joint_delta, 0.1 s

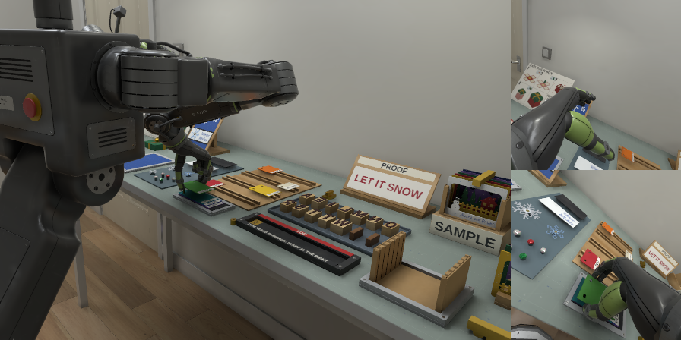R joints 88 17 -114 130 -136 99 -47, 353 -48 865, 1 -1 -100, 97 -25 1, 52, tips 16 12 125, 24 80 126, 7 79 125, -10 42 58, -22 41 52. L joints 42 29 -8 135 34 -88 79, 495 152 1175, 51 -69 -51, -86 -43 -26, 96, tips 15 12 123, 21 -106 124, 4 -106 125, -13 -107 122, -28 -104 102. Torso joints 412. Base. Camera -461 -714 1229, 83 48 -30, 51 -86 4

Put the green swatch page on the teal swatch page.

R496500495497492496499485t500508500i500497500m500496499r500499501l500500500
